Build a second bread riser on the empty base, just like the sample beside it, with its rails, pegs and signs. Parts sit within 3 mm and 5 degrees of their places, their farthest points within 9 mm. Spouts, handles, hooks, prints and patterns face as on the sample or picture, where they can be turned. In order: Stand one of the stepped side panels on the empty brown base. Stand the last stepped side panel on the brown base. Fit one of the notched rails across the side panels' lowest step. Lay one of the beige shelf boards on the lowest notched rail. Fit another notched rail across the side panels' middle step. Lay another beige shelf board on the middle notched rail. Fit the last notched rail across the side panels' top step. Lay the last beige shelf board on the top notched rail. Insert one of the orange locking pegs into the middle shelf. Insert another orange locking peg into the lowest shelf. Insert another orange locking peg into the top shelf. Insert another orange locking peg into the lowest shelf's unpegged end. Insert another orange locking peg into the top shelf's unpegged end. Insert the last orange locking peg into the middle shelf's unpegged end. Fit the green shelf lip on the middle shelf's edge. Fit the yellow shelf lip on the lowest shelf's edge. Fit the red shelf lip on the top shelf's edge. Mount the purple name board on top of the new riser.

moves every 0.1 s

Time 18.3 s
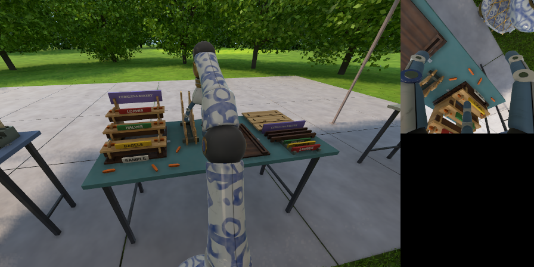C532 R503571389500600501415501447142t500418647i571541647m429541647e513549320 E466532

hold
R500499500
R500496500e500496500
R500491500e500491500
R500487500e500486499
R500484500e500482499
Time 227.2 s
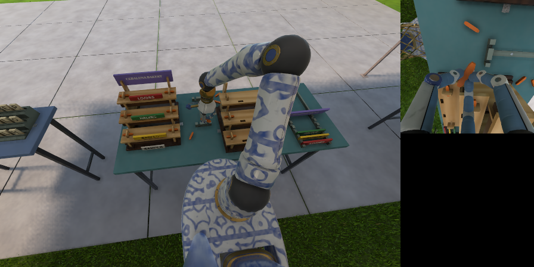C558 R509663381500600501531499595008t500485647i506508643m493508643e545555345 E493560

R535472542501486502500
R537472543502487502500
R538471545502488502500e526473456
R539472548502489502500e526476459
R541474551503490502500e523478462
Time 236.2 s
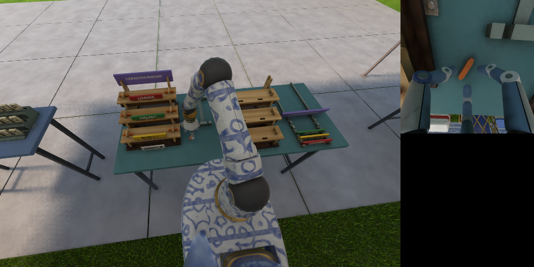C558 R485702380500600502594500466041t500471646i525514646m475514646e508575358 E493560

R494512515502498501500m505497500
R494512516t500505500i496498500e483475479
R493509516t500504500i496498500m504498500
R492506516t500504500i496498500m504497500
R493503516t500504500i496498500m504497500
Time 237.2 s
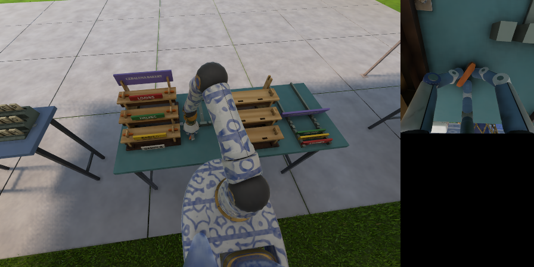C558 R485708380499600501594501467017t500483647i514509647m486509647e506580359 E493560

Rt500499500i496497500m499500500
Ri495497500
R493499515502499500500t500502499i499499499m502499499
R494494514t500506497i496496497m507496497
R497487513502498500500t500510495i492494494m512493494
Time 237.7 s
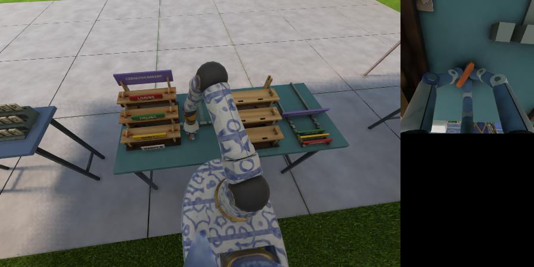C558 R486706380500600501595500468012t500483646i510507646m489508645e506579359 E493560

R506476509502494500500t500511495i490493493m511492494
R517469503501490500500i493493495m506493496
R530467498501485500500t500511495i496493497m502494498
R539470493501481500500t500510496
R543473490500478500500i497492497m501493498
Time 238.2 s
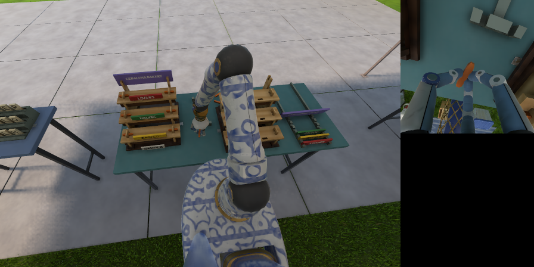C558 R502690374499600503600501493007t500483646i506506644m493506644e518564353 E493560

R545475489499475499500
R546477489499473499500e541447449
R546478489499472499500i494494496m506495496e543450444
R549480490499471500500
R550483492499470500500
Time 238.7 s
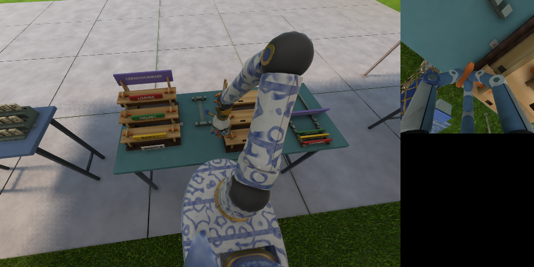C558 R526679366500600502592500539007t500483647i506506644m493506644e543552342 E493560

R551487496499469500500
R552491500499469501500
R554495505500469501500
R555498509501469501500
R555500511500470500500e534484446
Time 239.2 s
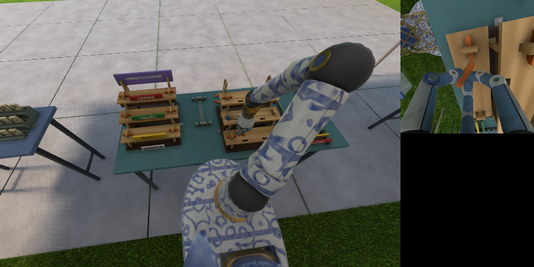C558 R555675364500600500555500583007t500483646i506506644m493506644e565551332 E493560

R556502513500471500500
R557504514501473500500
R556505514501475500500
R555507515501477500500
R555511517501479500500e529499454
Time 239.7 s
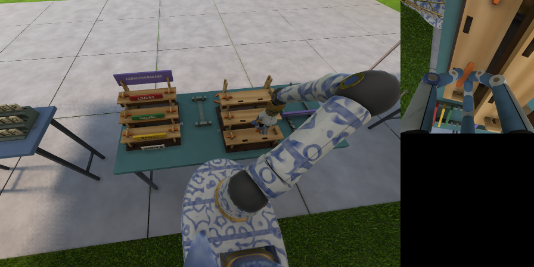C558 R588677370501600499505500600007t500483646i506506644m493506644e584561326 E493560

R547516516501483500500e526501459
R537520515501487500500e520499464
R523520511501493500500e512492467
R512518508501497500500e507485468
R506515505e504480468
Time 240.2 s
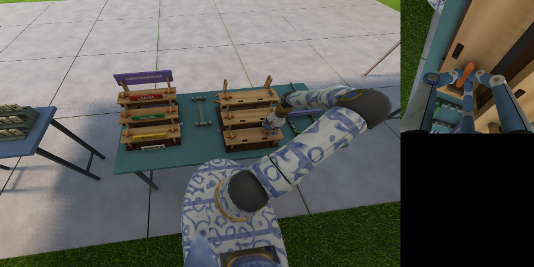C558 R601687374501600500488500599007t500483646i506506644m493506644e594574326 E493560

R503513504e503478467
Re502475466
R502503504
hold
R503502504500500500500
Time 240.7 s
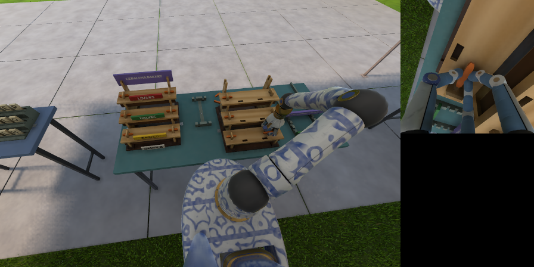C558 R601689374501600500488500599007t500483646i506506644m493506644e594575327 E493560

hold
Rt500507497i495495497m504495497
Rt500503499i498498499m501498499
Rt500499500i501500500m499500500
Rt500499500i501500500m499501500
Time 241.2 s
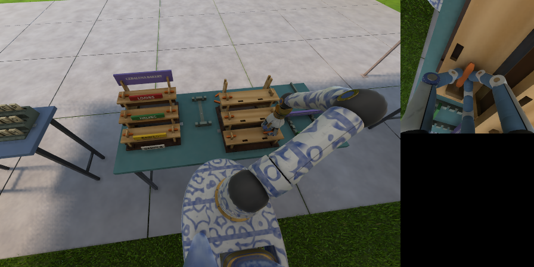C558 R601688374501600500488501599009t500482647i507507644m493507644e594575327 E493560

Rt500498500i502501500m498501500
Rt500497500i503501500m498501500
Rt500495500i507503500m493503500
Rt500494500i509503501m492503501
Rt500494501i508502502m492502502
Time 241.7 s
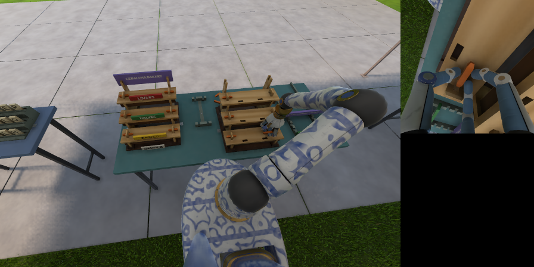C558 R601689374501600500488501599020t500478646i513510645m487510644e594575327 E493560

hold
Ri503501501
Rm498500501
Rt500499500i501500500m499500500
Rt500504498i495497498m505497498
R503501503t500508497i491494496m509494496
R503499504t500510497i489493495m511493495
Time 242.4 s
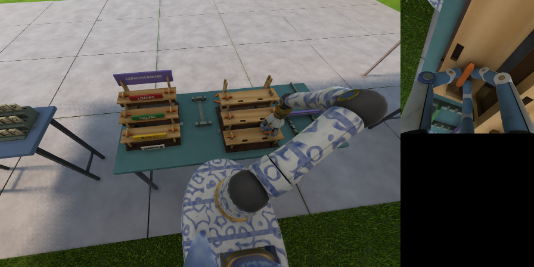C558 R601688373501600500488501599016t500481644i512507644m488507644e594575327 E493560

R502496504i493496496
R502494504t500499501i502501502m497501502
R501493503t500498501i505502503m494502503
Ri506502503m494502503
Ri503501502
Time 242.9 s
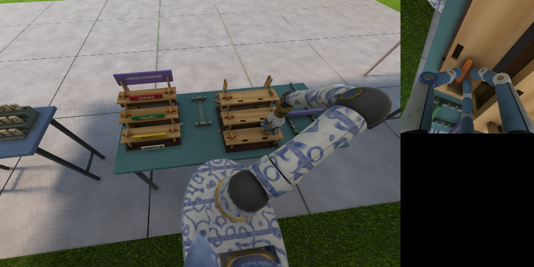C558 R600685373501600500488500599018t500480645i513508645m487508645e593573326 E493560

R503501504t500498501i506503502m494503502
hold
hold
hold
R504501504
R505500505
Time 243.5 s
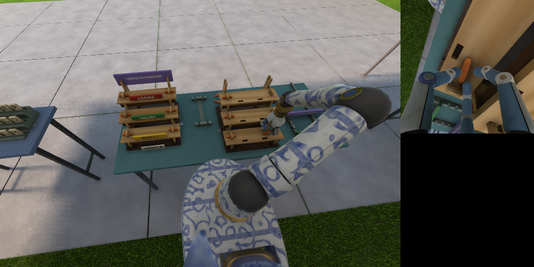C558 R600685373501600500488501599027t500478646i518511647m481511647e593573326 E493560

hold
hold
hold
R503500503501497500500t500496500i504502500m496503500
R503497503501493500500t500492500i507504500m493504500
